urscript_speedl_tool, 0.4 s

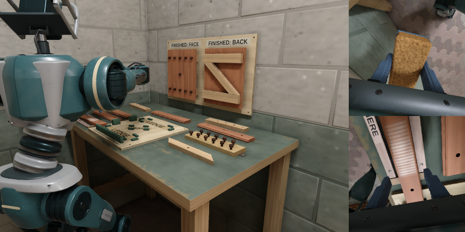R -430 289 1196, 2 100 -4, 76 1 65, 63. L -746 232 1168, -1 100 0, -8 0 -100, 51. Base. Camera 361, 0 26 97, 100 1 0

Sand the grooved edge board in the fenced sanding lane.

speedl(in_tool([-0.001, 0.000, 0.069, 0.00, 0.00, 0.00]), a=5) # right
rq_move(108) # right
speedl(in_tool([0.000, 0.000, 0.000, 0.00, 0.00, 0.00]), a=5) # left
rq_move(160) # left
set_base([0.000, 0.000, 0.000])
